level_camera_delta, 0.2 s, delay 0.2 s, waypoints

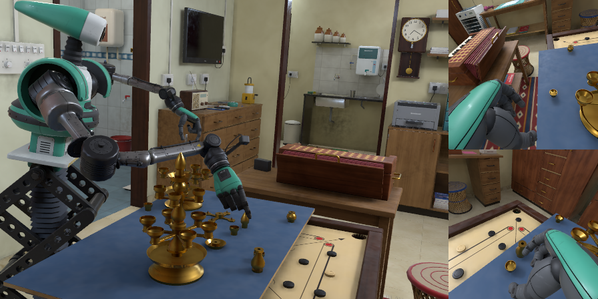R 88 415 1215, 49 87 3, 9 -2 -100, 34, tips 15 13 124, 14 81 125, 7 43 74, -10 41 66, -21 39 60. L -127 328 1861, 3 93 -36, -100 1 -6, 28, tips 15 -17 124, 15 -77 125, 6 -43 74, -10 -40 66, -21 -39 59. Base. Camera 581, 1 20 98, 100 -6 0

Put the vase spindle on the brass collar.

R518521432502535498501t500501500i500500500m500500500r500500500l500500500 L500500500500500499501t500500500i500500500m500500500r500500500l500500500 B500500500
